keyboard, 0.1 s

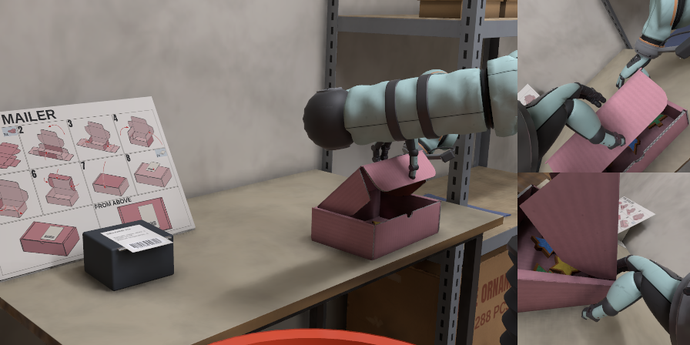R 282 429 1445, -18 97 -17, -98 -19 -9, 66, tips 13 0 104, 17 79 105, 3 79 105. L 278 321 1314, 4 99 16, 61 11 -79, 65, tips 13 -1 104, 18 -78 106, 3 -78 105. Base. Camera 471, 0 25 97, 100 -1 0

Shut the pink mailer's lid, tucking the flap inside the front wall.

R> x1 L> f6 i2 j1 x1
